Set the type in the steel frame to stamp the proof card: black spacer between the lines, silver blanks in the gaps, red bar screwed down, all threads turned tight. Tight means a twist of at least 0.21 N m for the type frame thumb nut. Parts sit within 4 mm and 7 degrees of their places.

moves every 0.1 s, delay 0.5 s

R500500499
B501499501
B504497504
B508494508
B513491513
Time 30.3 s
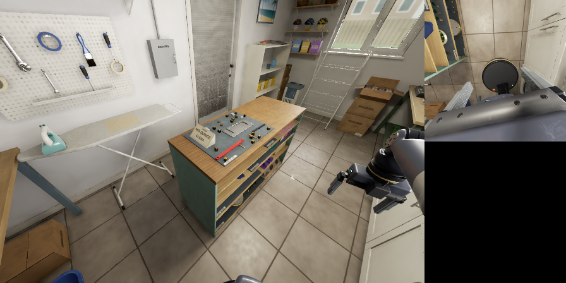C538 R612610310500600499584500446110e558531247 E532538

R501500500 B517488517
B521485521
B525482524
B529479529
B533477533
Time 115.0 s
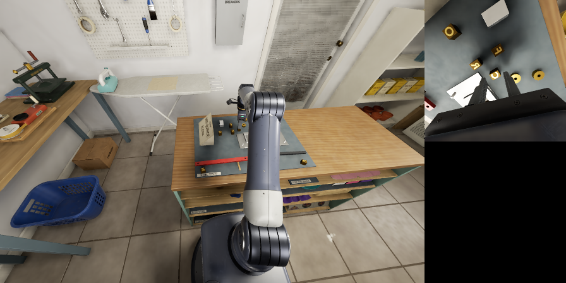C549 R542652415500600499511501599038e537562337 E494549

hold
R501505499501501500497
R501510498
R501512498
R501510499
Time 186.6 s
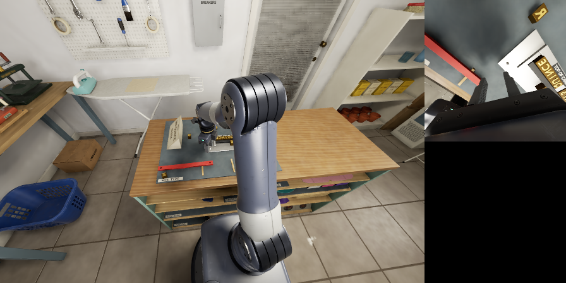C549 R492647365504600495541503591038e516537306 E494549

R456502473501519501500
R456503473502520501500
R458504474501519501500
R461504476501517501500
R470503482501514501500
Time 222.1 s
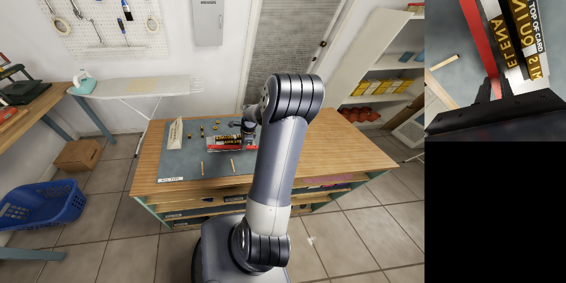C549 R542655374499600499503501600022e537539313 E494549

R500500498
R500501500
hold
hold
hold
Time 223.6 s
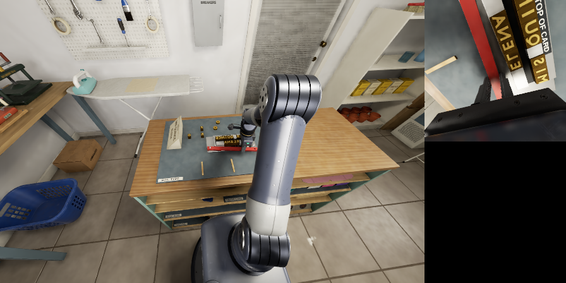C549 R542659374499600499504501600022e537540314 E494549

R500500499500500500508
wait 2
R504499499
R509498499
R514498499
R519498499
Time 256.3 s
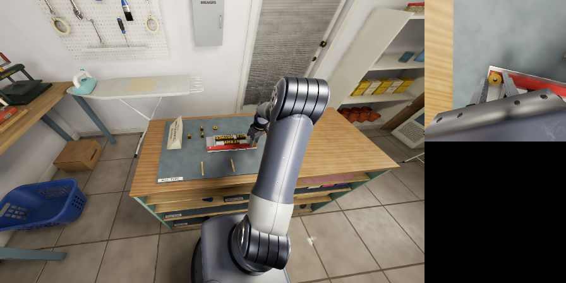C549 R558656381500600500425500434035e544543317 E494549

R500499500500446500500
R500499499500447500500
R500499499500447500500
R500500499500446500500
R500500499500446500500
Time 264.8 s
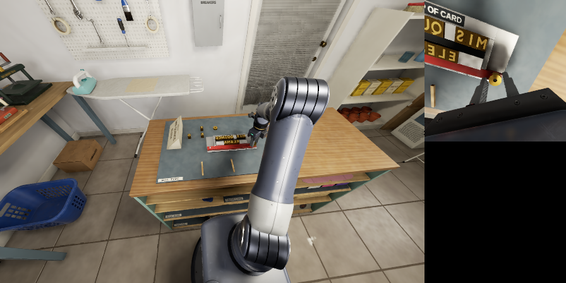C549 R559656381500600499570501572035e544544317 E494549

R500500499501446500500
R500500500501450500500
R500499500500468500500
hold
hold
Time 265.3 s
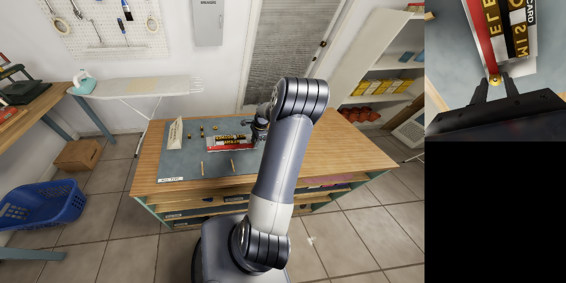C549 R559656381499600499477501597035e544544317 E494549

R500500499500500500477
hold
hold
hold
R500499499500504500500
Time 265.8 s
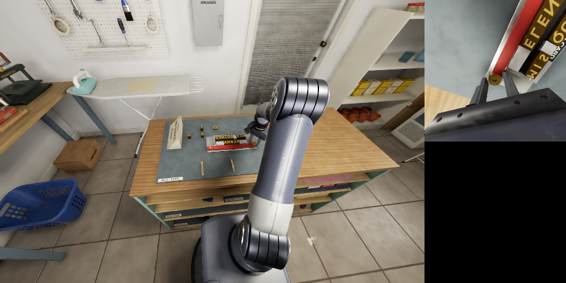C549 R559656381500600499427500569035e544544317 E494549

R500499499500522500500
R500499499500542500500
R500499499500551500500
R500499499500553500500
R500499499500552500500
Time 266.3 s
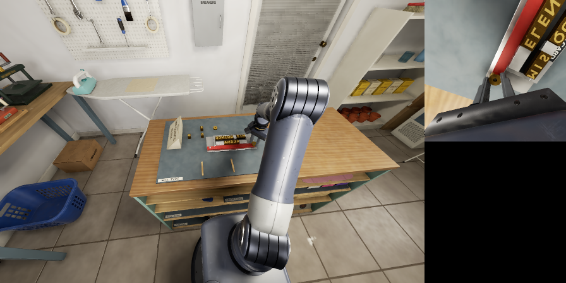C549 R559656381500600499428500569025e544544317 E494549

R500499500500553500500
R500499500500553500500
R500499500500552500500
R500499500500552500500
R500499500500552500500
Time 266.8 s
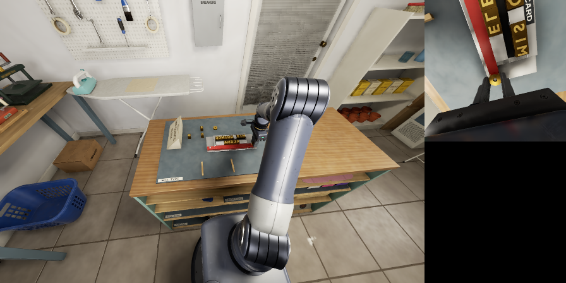C549 R559656381499600499499501600025e544544317 E494549

R500500500500554500500
R500500500499553500500
R500500500499553500500
R500500500500552500500
R500500500500552500500
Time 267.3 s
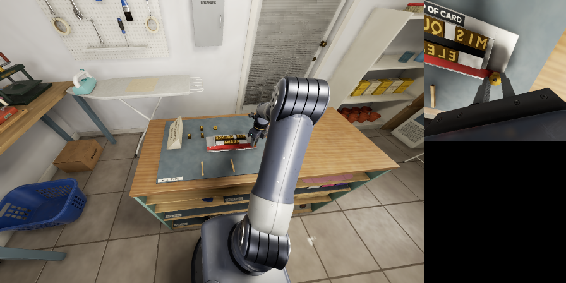C549 R559656381500600500583501556025e544543317 E494549

R500500500500553500500
R500500500500553500500
R500500500500550500500
R500500500500540500500
R500500500500528500500
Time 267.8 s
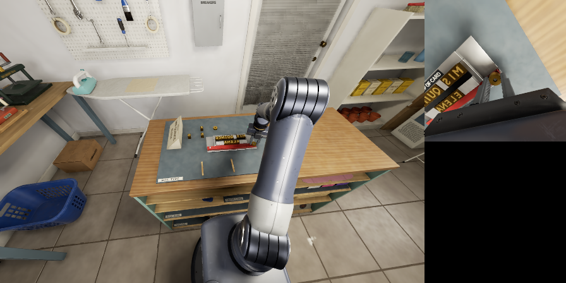C549 R559656381500600499592500462025e544544317 E494549

R501499500500522500500
R501499500500521500500
R501499500500520500500
R500499500500520500500
R500499500500520500500
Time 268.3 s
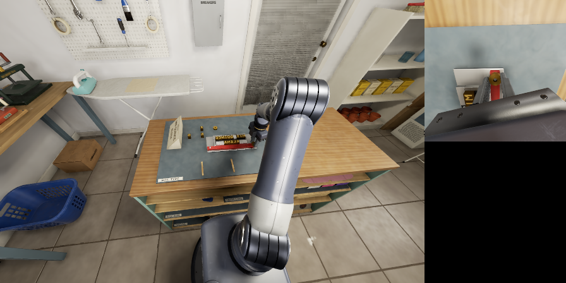C549 R559656381499600499531500405025e544544318 E494549

R500499500500520500500
R501499499500520500500
R501499499500520500500
R501499499500521500500
R500499499500521500500
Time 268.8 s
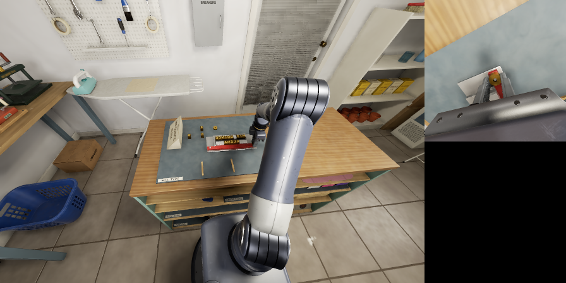C549 R559656381499600500493499400025e544544317 E494549

R500499499500520500500
R500499499500520500500
R500499499500520500500
R500499499499521500500
R500499499500500500500
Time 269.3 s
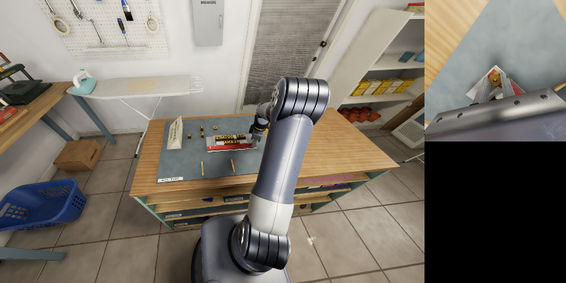C549 R559656381499600500456500410025e544543317 E494549

hold
hold
hold
hold
hold
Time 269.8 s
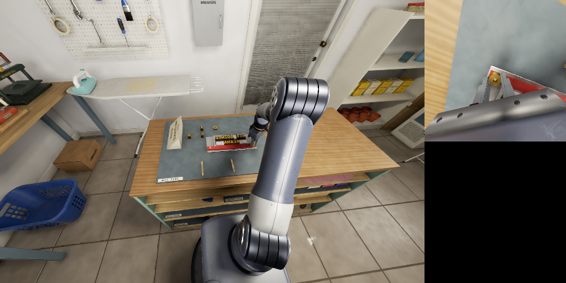C549 R559656381500600499428499431025e544544317 E494549

R500499499500503500500
R500499499500507500500
R500499499500509500500
R500499499500510500500
R500499499500511500500
R500499499500510500500
R500499499500507500500
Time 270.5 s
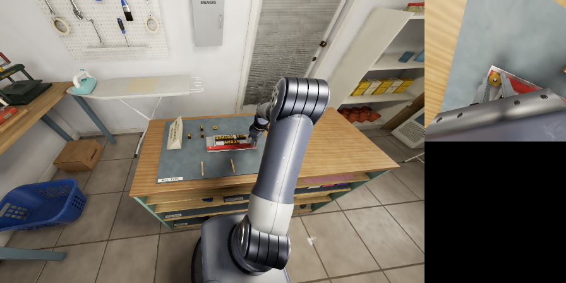C549 R559656381500600500432499427025e544544317 E494549

hold
hold
R500499499500502500511
hold
hold
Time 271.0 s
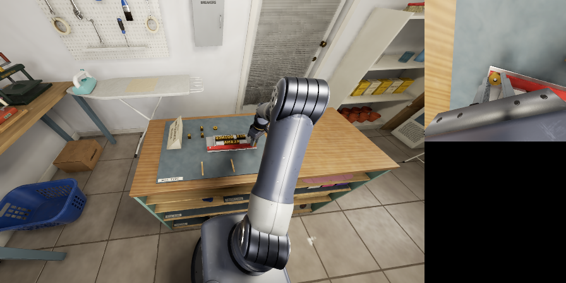C549 R559656381500600500421500438025e544544317 E494549

hold
hold
R500493499
R499486500500497500500
R494484504501485500500
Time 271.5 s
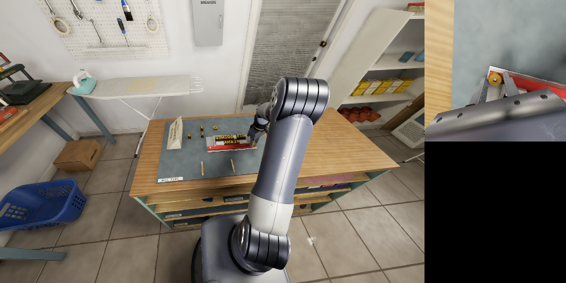C549 R558656381500600500420500440037e544544317 E494549

R487486508500470500500
R482490511500459500500
R480494513500454500505
R479496514500450500500
R479497514500450500500
R479497514500449500500
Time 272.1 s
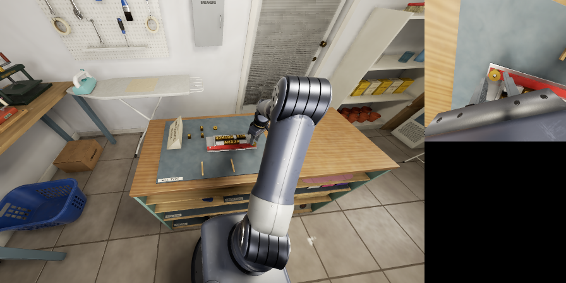C549 R557652382500600500426500433037e543542315 E494549

R479497513500450500500
R479497514500450500500
R479498514500450500500
R479499513500451500500
R479498513501451501500
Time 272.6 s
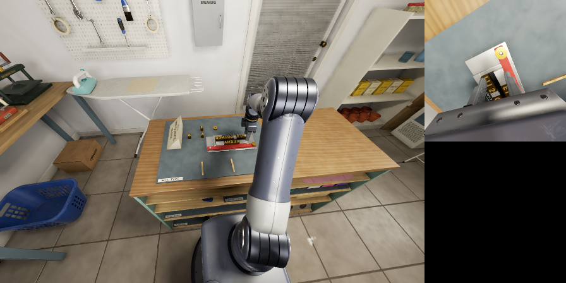C549 R547648389500600500503500400042e539544319 E494549

R478499514500449501500
R479500514500450500500
R479501514500450500500
R480501513501451500500
R479501513501449500500
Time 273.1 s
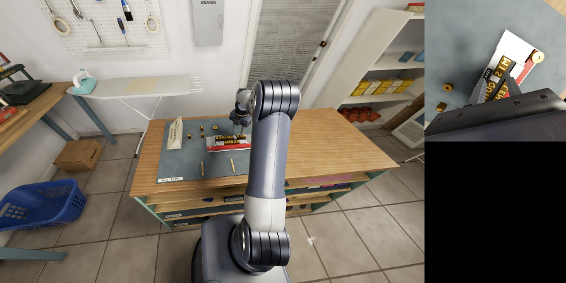C549 R535647397500600499582499443042e534547323 E494549

R479501514500450500500
R478502514500450500500
R479503514500450500500
R479503513500450500500
R480503513500450500500
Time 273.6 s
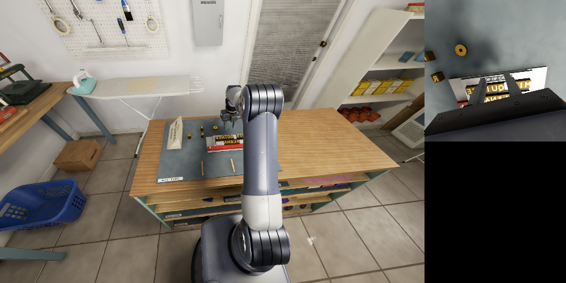C549 R524648405500600499594500533042e528553329 E494549

R481503512501454500500
R484503511501460501500
R487502508500470500500
R492503505500481500500
R497504502500490500500
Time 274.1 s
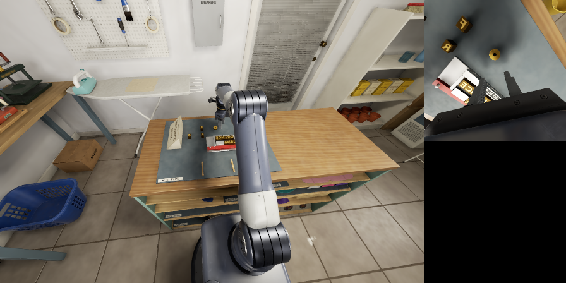C549 R512649413500600499529501596042e523561335 E494549

R500505500
hold
hold
R501499499
hold
